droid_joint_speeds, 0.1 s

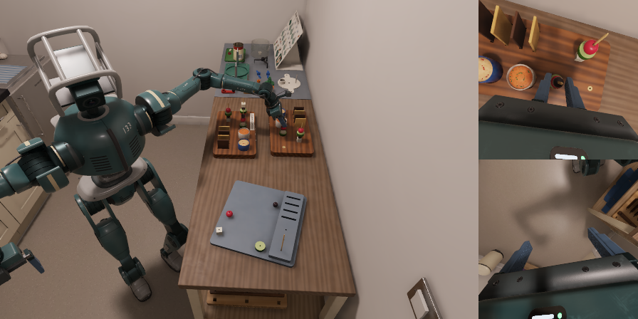R joints 145 87 -122 115 102 -109 29, 333 -417 233, 0 0 -100, 0 100 0, 110. L joints 95 112 -99 80 -98 56 15, 275 768 102, 36 35 -87, 69 -73 -1, 28. Torso joints 394. Base. Camera 976 -233 1011, -51 50 -70, 70 72 0

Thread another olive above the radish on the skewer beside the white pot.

[0.00, 0.00, 0.00, 0.00, 0.00, 0.00, 0.00, 0.00, 0.00, 0.00, 0.00, 0.00, 0.00, 0.00, 0.00, 0.72, 0.000, 0.000, 0.000, 0.00]
